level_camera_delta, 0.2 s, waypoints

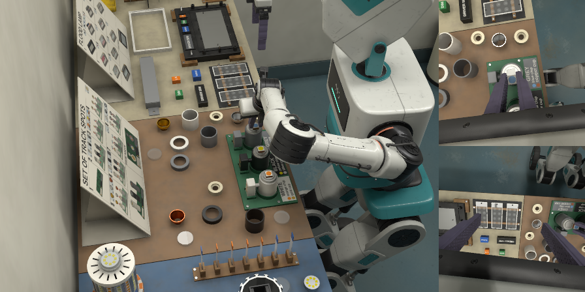R 122 1155 1549, 0 100 0, 9 0 -100, 128. L 109 1306 1292, -8 91 41, 98 0 18, 18. Base. Camera 1422, 0 74 68, 100 0 0

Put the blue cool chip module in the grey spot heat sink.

R500500500 L498501509500500500494
